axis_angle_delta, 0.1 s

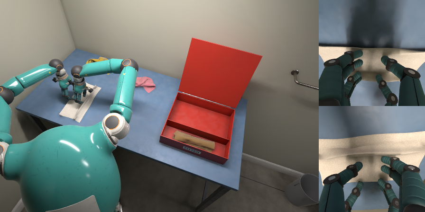R 496 -85 38, 5 13 -99, -81 58 4, 40, tips 0 -29 145, 12 28 147, -12 28 147. L 541 -33 39, -11 -10 -99, 81 -59 -3, 39, tips 0 29 145, 12 -27 147, -12 -28 146. Base. Camera -410 -204 1053, 55 -26 -79, -35 -94 7

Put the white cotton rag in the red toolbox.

right position: 0.2 0.2 -1.5; rotation: 0.72 -0.60 0.35 0.5; gripper: 4.0; thumb: 0.0 0.0 0.0; index: 0.0 0.0 0.0; middle: 0.0 0.0 0.0
left position: -0.2 -0.2 -1.5; rotation: -0.67 0.24 0.70 0.4; gripper: 3.9; thumb: 0.0 0.0 0.0; index: 0.0 0.0 0.0; middle: 0.0 0.0 0.0
base: 0.0 0.0 0.0
